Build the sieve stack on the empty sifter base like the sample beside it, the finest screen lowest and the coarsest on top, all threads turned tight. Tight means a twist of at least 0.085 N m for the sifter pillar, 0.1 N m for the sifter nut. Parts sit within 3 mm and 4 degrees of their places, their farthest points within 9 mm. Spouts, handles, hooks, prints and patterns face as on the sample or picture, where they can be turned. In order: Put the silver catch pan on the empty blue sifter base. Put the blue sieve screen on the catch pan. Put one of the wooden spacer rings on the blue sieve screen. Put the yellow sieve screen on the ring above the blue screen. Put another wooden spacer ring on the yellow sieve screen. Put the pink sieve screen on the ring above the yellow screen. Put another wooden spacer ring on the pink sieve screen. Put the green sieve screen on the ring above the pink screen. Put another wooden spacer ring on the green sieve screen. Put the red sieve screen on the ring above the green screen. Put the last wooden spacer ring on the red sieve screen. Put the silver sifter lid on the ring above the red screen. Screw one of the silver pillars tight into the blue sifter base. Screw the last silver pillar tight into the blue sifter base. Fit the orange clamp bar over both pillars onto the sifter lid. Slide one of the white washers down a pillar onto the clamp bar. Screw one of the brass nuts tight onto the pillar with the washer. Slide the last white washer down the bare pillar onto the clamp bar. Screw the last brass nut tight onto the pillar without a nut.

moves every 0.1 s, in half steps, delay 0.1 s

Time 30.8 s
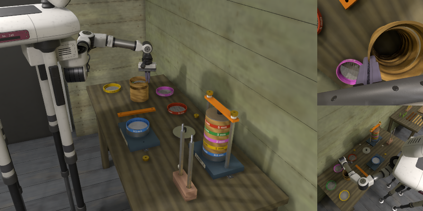C529 R480696681501600500400501504002e394619663

R505502382500494502500
R505504380498492500500
R505504380498492500500e513500501
R505506382498494500500e521500501
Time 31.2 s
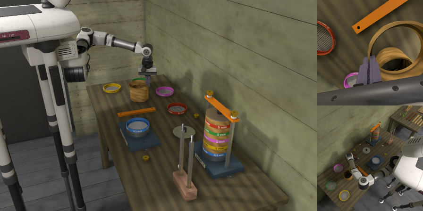C529 R481695659500600500400500499002e394615662

R505506382500494500500
R503506382500494500500
R505504380500494500500
R505504382498494500500
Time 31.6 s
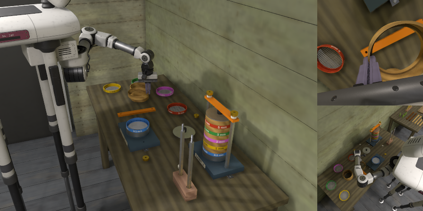C529 R483695635500600500400500495002e400614662

R505504382498492500500
R505504382498492500500
R505504380500494500500
R505506382500494500500
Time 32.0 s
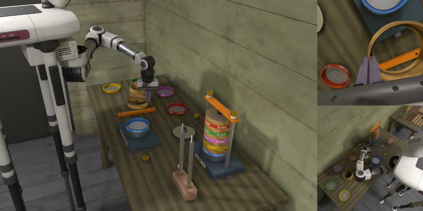C529 R484696612500600500401500490002e413613661

R505506382500494500500
R505506388498494500500
R503514409498494499500
R502524438
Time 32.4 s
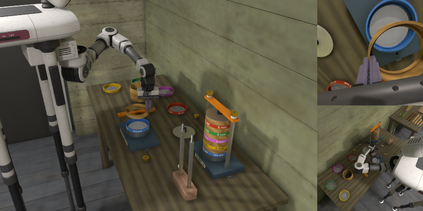C529 R485697588500600500401500486002e432614656

R501524469
R502520489
R500516500
R500514500
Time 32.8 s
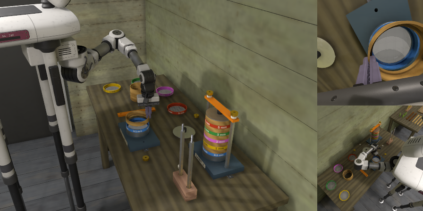C529 R486702580501600500401500484002e440617653

R500508500
hold
R500500500
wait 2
R499506502
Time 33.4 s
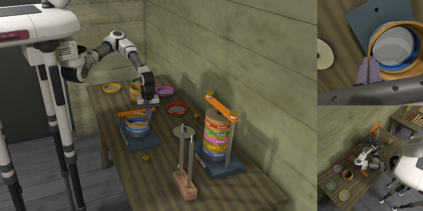C529 R486704580501600500401500484002e440618653

R499510502
R499512502
R500512500
R500512500
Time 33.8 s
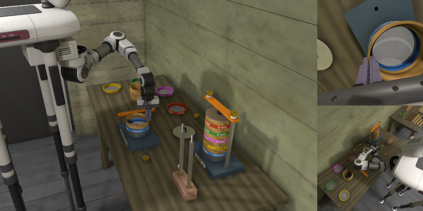C529 R485706580501600499401500484002e440619653

R500512500500500500518
R500508500
hold
hold
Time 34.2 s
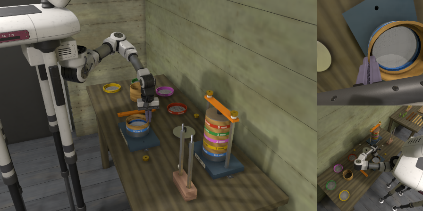C529 R485708580500600500401500484002e441620653

hold
hold
R500498500
R500484500
R499468502
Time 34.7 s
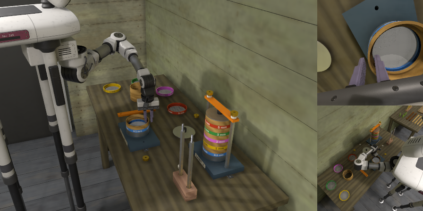C529 R485708580501600499401500484020e441620653

R491452514e470476511
R481450533500498502504e451474518
R464470564500496502500
R449494588500496500500
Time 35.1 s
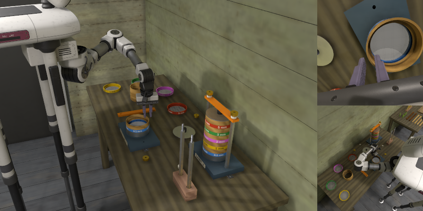C529 R484699583500600499401500484020e435616655

R441510600500496500500
R442514602500496500500
R442514602500494500500
R442514602
